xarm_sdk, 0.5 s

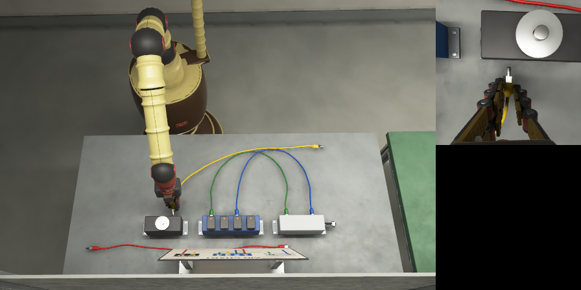R 644 -147 55, 12 -4 -99, -25 -97 1, 15. Base. Camera 1115 -87 1546, -40 12 -91, 33 94 -2
arm.set_servo_cartesian([643.9, -147.1, 54.6, 179.3, -7.3, -14.4])
arm.set_gripper_position(98)
base.move(0.0, 0.0, 0.0)

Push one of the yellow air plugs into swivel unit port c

arm.set_servo_cartesian([654.5, -151.4, 55.1, 179.2, -7.4, -14.4])
arm.set_gripper_position(3)
